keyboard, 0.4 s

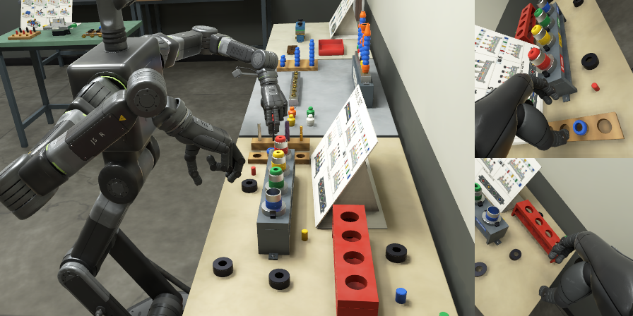R -78 490 868, 0 100 0, 98 0 21, 48, tips 15 15 124, 24 78 125, 6 79 126, -10 41 66, -21 39 60. L 65 696 1550, 0 100 -1, -20 1 98, 52, tips 15 -13 124, 24 -80 126, 6 -80 125, -10 -40 66, -22 -39 60. Base. Camera 832, -3 46 89, 100 7 0

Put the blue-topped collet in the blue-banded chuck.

L> f45 w8 x1
